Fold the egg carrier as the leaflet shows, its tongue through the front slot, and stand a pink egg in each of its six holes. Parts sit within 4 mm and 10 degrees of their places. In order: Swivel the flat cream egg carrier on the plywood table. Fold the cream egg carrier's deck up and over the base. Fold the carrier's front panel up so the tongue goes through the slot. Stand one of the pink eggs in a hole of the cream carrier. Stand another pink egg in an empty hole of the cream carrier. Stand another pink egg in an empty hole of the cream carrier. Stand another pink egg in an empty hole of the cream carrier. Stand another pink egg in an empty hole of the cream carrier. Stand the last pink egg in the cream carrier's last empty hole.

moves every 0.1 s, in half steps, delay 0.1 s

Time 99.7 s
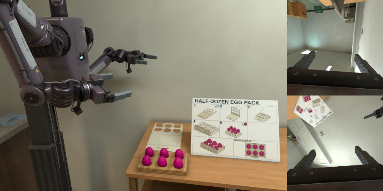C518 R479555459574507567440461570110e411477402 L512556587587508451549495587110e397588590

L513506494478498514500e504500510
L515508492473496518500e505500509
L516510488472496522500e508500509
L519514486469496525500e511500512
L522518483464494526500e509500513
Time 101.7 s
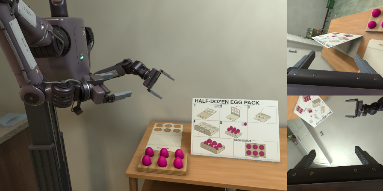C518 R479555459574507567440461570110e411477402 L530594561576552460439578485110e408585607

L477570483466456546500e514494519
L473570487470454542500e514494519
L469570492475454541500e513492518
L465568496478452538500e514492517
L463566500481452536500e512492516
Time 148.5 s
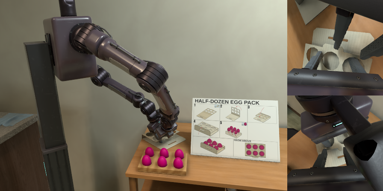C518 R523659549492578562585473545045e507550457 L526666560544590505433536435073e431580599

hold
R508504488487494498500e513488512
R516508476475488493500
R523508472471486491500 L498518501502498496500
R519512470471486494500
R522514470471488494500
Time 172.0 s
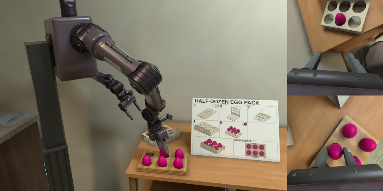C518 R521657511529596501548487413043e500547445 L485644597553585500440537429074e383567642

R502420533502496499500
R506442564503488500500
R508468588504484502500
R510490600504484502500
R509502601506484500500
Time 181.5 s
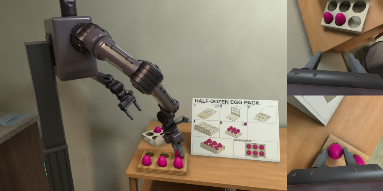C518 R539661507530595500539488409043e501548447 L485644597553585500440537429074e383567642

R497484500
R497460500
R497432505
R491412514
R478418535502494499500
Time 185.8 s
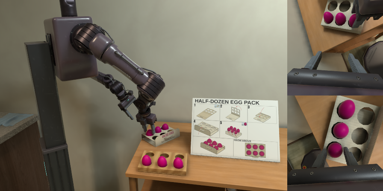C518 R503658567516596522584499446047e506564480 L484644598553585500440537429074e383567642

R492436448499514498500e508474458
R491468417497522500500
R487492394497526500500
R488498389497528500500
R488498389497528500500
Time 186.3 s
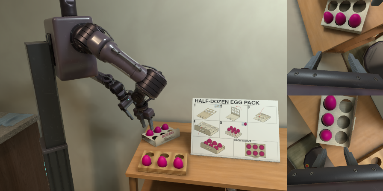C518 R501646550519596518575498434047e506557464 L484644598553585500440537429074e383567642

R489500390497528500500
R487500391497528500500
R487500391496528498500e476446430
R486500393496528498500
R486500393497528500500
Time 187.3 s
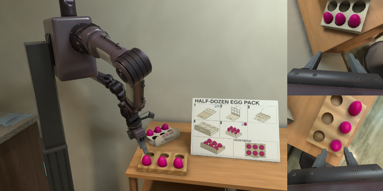C518 R496648497526597502534493406047e492534431 L484644597553585500440537429074e383567642

hold
hold
R501516502498500501507
R504532502
R507542502496498501500
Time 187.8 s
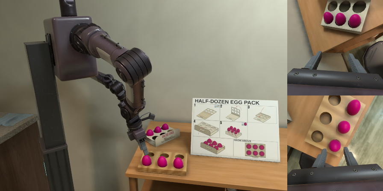C518 R497650496525597502533493406047e492535431 L484644597553585500440537429074e383567642

R510544502496498501500
R507536502
R504524499498500501500
R500512500
hold
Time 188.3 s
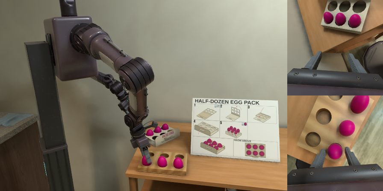C518 R499660496524597499534491406054e494542435 L485644597553585500440537429074e383567642

hold
R497498500500500500497
hold
hold
R500500500500500500497
hold
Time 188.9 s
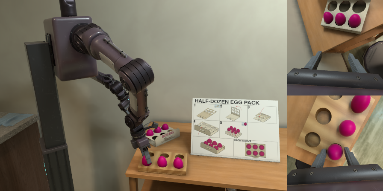C518 R499661497524597499534491406049e494543436 L485644597553585500440537429074e383567642

R497498500500500500497
hold
R497498500500500500497
hold
R498500501500500500497
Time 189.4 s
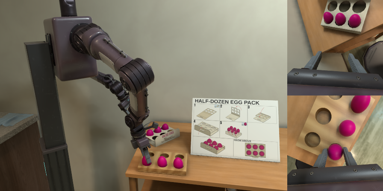C518 R499661496524597499534491406043e494543436 L485644597553585500440537429074e383567642

hold
hold
R498496501
R497474500
R500448500
R502424506
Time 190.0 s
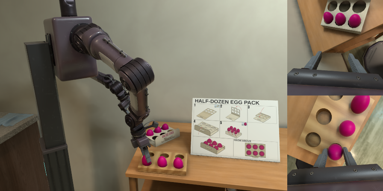C518 R499657497523597499534491406042e493540434 L485644597553585500440537429074e383567642

R505414517500498497500
R510434526502486499500
R511464533501474502500
R514482541501468502500e516504515
R515490545503466500500
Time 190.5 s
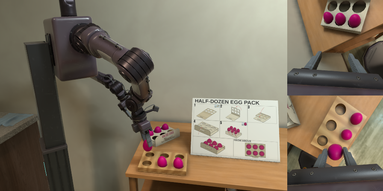C518 R502641503523597503546492412042e495535433 L484644597553585500440537429074e383567642

R518496548503466500500
R516502552503466500500
R518502551503466500500
R518502551503466500500
R518502554504466502500
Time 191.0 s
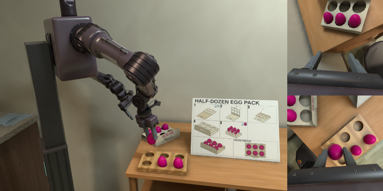C518 R507641516520597512570494429042e498539438 L485644597553585500440537429074e383567642

R518500554504466502500
R518500551503464500500
R518502551503466500500
R517502549501466502500
R518500551503466500500e524510540
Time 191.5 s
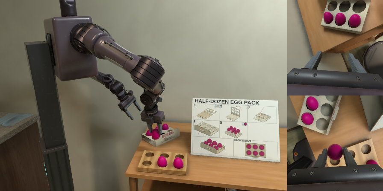C518 R513642532513597521591497459042e504545448 L485644597553585500440537429074e383567642

R517500549503466500500
R517502549503466500500
R515502551503466500500
R517500549503466500500
R517500549504466502500
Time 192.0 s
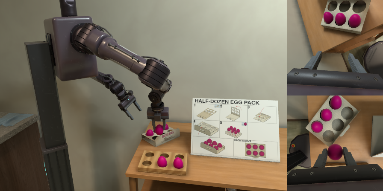C518 R518643546504596527600499492042e510547459 L485644597553585500440537429074e383567642

R517502549504466502500
R517502549503466500500
R517500549503466500500
R515500548501466502500
R514500543501470502500
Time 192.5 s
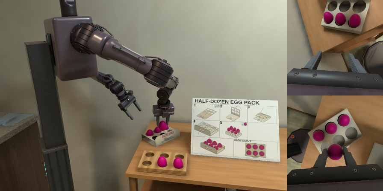C518 R522643559494596529598500522042e513549471 L485644598553585500440537429074e383567642

R508498525502482499500
R502498506
hold
R497498497
R499502498
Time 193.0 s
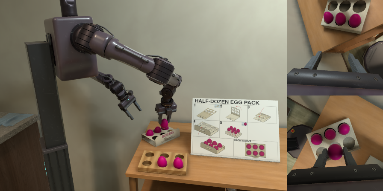C518 R525644565490595528593500536042e515549478 L484644598553585500440537429074e383567642

R498522501496500498500
R496546501492500494500
R496560501493500495500
R497562500
R497550500499502498500e493516525
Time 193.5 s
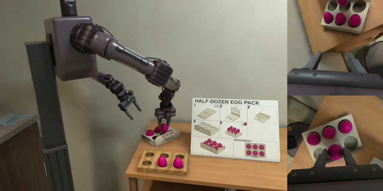C518 R524653565492597524593499536042e514553483 L484644598553585500440537429074e383567642

R497534497
R500516497
R500506494
hold
R499500498
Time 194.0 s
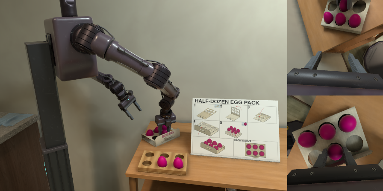C518 R525662565493597524594498535042e512556486 L484644598553585500440537429074e383567642

R499500498
hold
hold
R499500498500500500504
hold
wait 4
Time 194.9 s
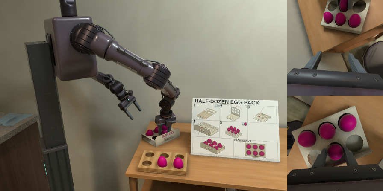C518 R525662565493597524594499535046e512556486 L484644598553585500440537429074e383567642

hold
hold
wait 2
R499486496
R501464492
R501442486
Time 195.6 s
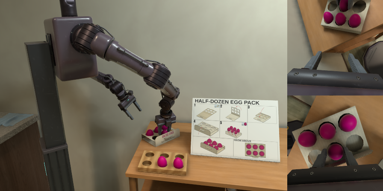C518 R525661565493597524594499535046e512555486 L484644598553585500440537429074e383567642

R500430482500506500500
R498438473500514500500
R494464460500526500500
R492486451498534501500
R489496445497536500500
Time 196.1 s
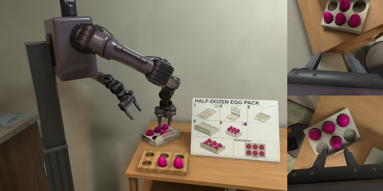C518 R525646558496597525597498524046e514550474 L484644598553585500440537429074e383567642

R489498445499536498500
R489500445500534500500
R491498447498534501500
R491498447497536500500e487486461
R491500447499536498500
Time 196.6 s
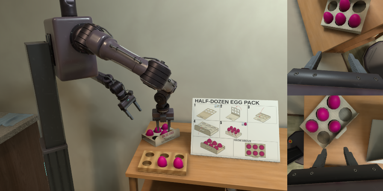C518 R522646543504597523599499490046e509548459 L484644597553585500440537429074e383567642

R491500447499536498500
R489500445498534501500
R491498447498534501500
R491498447499536498500
R489500445499536498500
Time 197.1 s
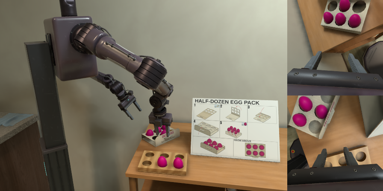C518 R521646528511598519590498457046e504544448 L484644597553585500440537429074e383567642

R489500445497534500500
R489498445498534501500
R491498447500536500500
R491498447499536498500
R489500445497534500500
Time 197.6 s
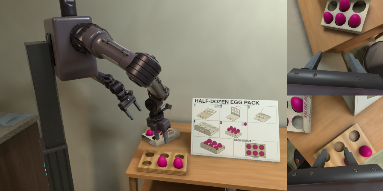C518 R518646513517598513570497429046e499539439 L485644597553585500440537429074e383567642

R488500444497534500500
R488500444499536498500
R488502444500536500500
R489506451498534501500
R490514464497534500500
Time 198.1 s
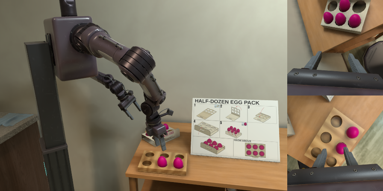C518 R516646498520598505542496409046e494533432 L485644597553585500440537429074e383567642

R494514478499528498500
hold
R498500501500502500500
hold
hold
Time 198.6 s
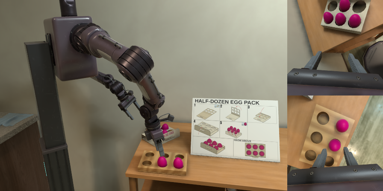C518 R515649492521598500524495403046e493533432 L485644597553585500440537429074e383567642

hold
R501514502494500500508
R504530502492498499500
R507540502494498500500
R507544499e514524522
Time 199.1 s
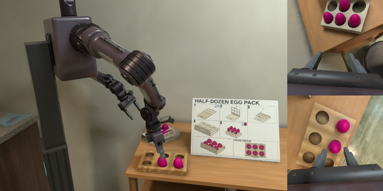C518 R516653493521598496525491404054e495537434 L484644597553585500440537429074e383567642

R504536499e509520516
R504524499e504516510
R500512497
R499502498
hold
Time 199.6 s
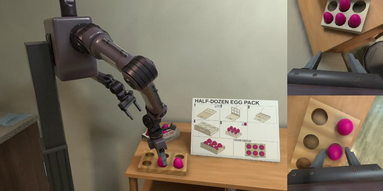C518 R518661492521598496525491404054e496541437 L485644597553585500440537429074e383567642

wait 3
R497498500500500500497
hold
hold
R498498501499500498497
hold
R498500501500500500497
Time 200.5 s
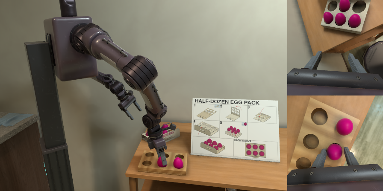C518 R517661492521598496525490404049e496541437 L485644597553585500440537429074e383567642

hold
R497498500500500500497
hold
R497498500500500500497
hold
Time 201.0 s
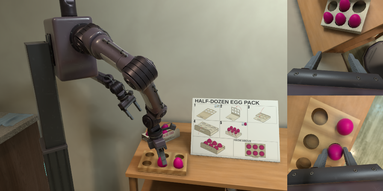C518 R517661492521598496525490404043e496541437 L485644597553585500440537429074e383567642

hold
R499484498
R499458498
R501432507
R503412519
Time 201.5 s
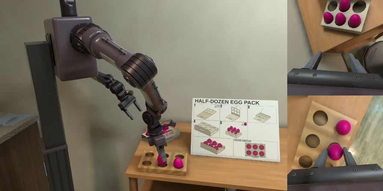C518 R517655492521598496525491404043e496539436 L485644597553585500440537429074e383567642

R507420529500492500500
R508450536501476502500
R508478546503466500500
R512490553503464500500
R513496558501464502500
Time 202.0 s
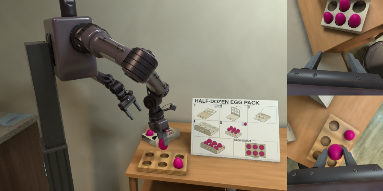C518 R520641502521598501543492410043e497534435 L485644597553585500440537429074e383567642

R515500559501464502500
R513502563503464500500
R513500563503464500500
R513500560503464500500e524516537
R513502560504464502500
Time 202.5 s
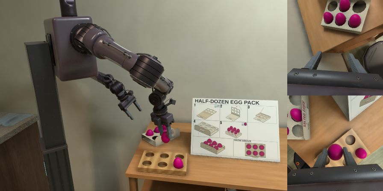C518 R524641519517598510571494430043e502541443 L485644597553585500440537429074e383567642

R513502560504464502500
R513500560501464502500
R513500560501464502500
R512500562503464500500
R510502560503464500500
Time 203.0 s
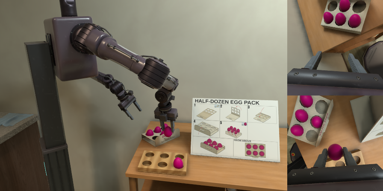C518 R528642536511598517591497459043e508546454 L485644597553585500440537429074e383567642

R513500560503464500500
R513500560503464500500
R512500559503464500500
R512502559501464502500
R512500559503464500500
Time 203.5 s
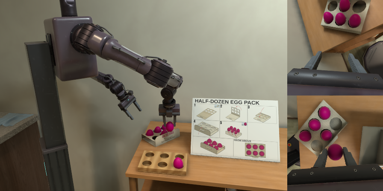C518 R532643553503597522600499493043e513549468 L485644598553585500440537429074e383567642

R512500559504464502500e517496568
R513500558504464502500
R513500558503464500500
R509502553501466502500
R509498540503476500500
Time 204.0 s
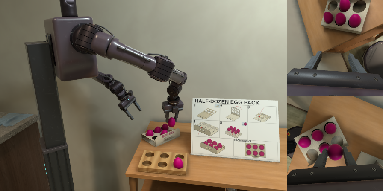C518 R536644570493597524596500528043e516548487 L485644598553585500440537429074e383567642

R502498517502490499500
hold
hold
R499498496500500500500
hold
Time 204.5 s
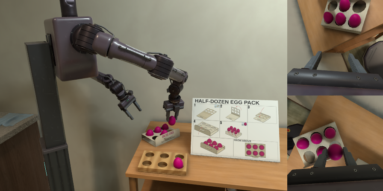C518 R537644574491597524594500535043e516548494 L484644597553585500440537429074e382567642

hold
R497522503498500494500
R496546501495500491500
R494560500
R497562500499500496500
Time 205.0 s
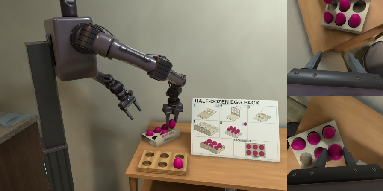C518 R537653574494597521593498536043e514551498 L484644598553585500440537429074e383567642

R499552498
R499534498
R499516496
R499506496
hold
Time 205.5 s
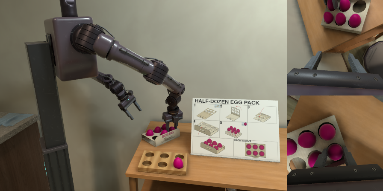C518 R537662574496598521593496536043e511555501 L484644598553585500440537429074e383567642

R497500497
hold
hold
R499500498500500500504
hold
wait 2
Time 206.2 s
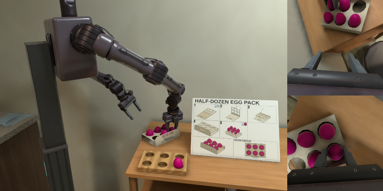C518 R537662574496598521593496536047e511555502 L484644598553585500440537429074e383567642

hold
hold
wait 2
R498484494
R501462489
R502440485500504500500
